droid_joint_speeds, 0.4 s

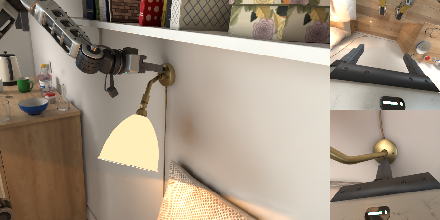R joints 140 -5 130 107 138 62 44, 560 -452 1220, 98 -9 -18, 5 98 -20, 0. L joints 152 5 -99 79 -29 100 -105, 275 -41 1309, 0 0 -100, 0 100 0, 110. Torso joints 437. Camera 107 -1063 1369, 59 73 -35, 79 -61 5

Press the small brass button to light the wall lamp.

[0.11, -0.04, -0.06, 0.20, -0.05, 0.10, -0.04, 1.00, 0.01, 0.01, 0.01, 0.02, 0.01, 0.00, 0.01, 0.00, 0.000]
